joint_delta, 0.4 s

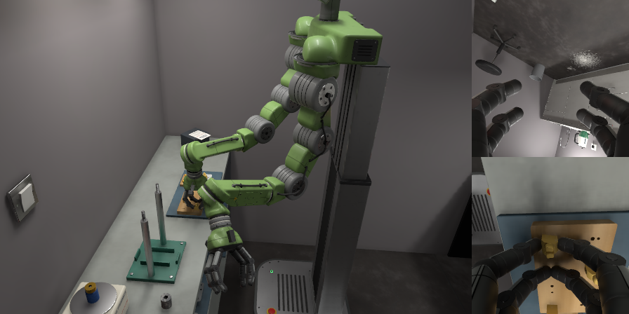R joints -38 24 14 54 35 -119 78, 482 89 827, 0 -12 -99, 100 0 0, 15, tips 18 -16 146, 18 15 146, -18 7 146, -18 -6 146. L joints 40 -10 30 90 98 109 139, 285 611 956, -30 70 -65, -78 -57 -26, 66, tips 18 41 147, 18 -41 147, -18 -41 147, -18 41 147. Torso joints 776. Base. Camera 228 1288 1711, 7 -87 -48, -100 -9 1

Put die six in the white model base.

R500489523511520464516485t500503499i500495498m500497498r500503498 L500500500500500500500501t500500500i500500500m500500500r500500500 B500500500
